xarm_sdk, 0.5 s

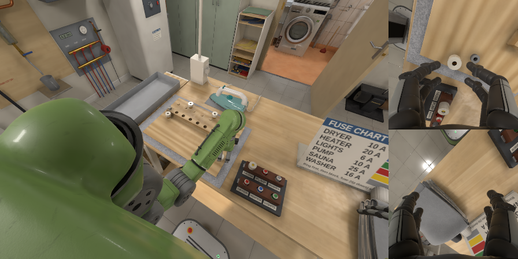R 468 -413 205, 0 1 -100, 58 81 1, 126, tips 18 -74 147, 18 74 147, -18 74 147, -18 -74 147. L 475 152 86, 0 -1 -100, 89 45 0, 49, tips 18 32 147, 18 -32 147, -18 -33 147, -18 32 147. Base. Head 37 53. Camera 93 44 770, 48 37 -80, 60 -80 0
right.set_servo_cartesian([468.3, -413.3, 204.8, 179.6, -0.1, 144.3])
right.set_gripper_position(850)
right.move_thumb(18.4, -73.9, 146.7)
right.move_index(18.4, 73.7, 146.7)
right.move_middle(-18.4, 73.7, 146.7)
right.move_ring(-18.4, -73.7, 146.7)
left.set_servo_cartesian([475.0, 152.5, 86.0, -180.0, 0.5, 116.8])
left.set_gripper_position(328)
left.move_thumb(18.5, 32.5, 146.9)
left.move_index(18.4, -32.2, 146.6)
left.move_middle(-18.4, -32.7, 146.7)
left.move_ring(-18.4, 32.3, 146.8)
base.move(0.0, 0.0, 0.0)
head.move(37.1, 52.7)

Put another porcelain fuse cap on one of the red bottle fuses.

right.set_servo_cartesian([468.2, -413.3, 204.9, 179.6, -0.1, 144.3])
right.move_ring(-18.4, -73.6, 146.7)
left.set_servo_cartesian([472.8, 161.0, 72.6, -179.8, 0.0, 128.0])
left.set_gripper_position(316)
left.move_thumb(18.5, 30.4, 146.9)
left.move_index(18.4, -30.7, 146.6)
left.move_middle(-18.4, -31.3, 146.7)
left.move_ring(-18.4, 31.0, 146.8)
